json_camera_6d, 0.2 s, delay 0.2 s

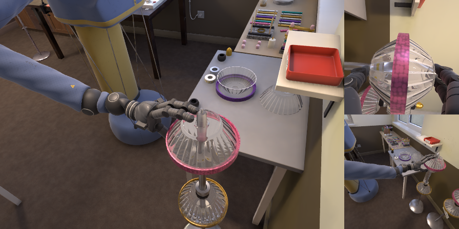R 49 50 631, 87 33 -38, -6 -68 -73, 138, tips 0 -82 177, 15 78 178, -15 78 179. Base. Camera 1500, -10 -69 -71
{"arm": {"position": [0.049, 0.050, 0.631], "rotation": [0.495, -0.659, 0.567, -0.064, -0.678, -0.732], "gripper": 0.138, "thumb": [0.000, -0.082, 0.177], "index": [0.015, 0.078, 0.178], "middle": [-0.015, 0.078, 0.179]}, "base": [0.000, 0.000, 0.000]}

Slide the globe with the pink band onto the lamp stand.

{"arm": {"position": [0.058, 0.115, 0.698], "rotation": [0.497, -0.657, 0.567, -0.065, -0.679, -0.731], "gripper": 0.123, "thumb": [0.000, -0.069, 0.180], "index": [0.015, 0.068, 0.180], "middle": [-0.015, 0.070, 0.181]}, "base": [0.000, 0.000, 0.000]}
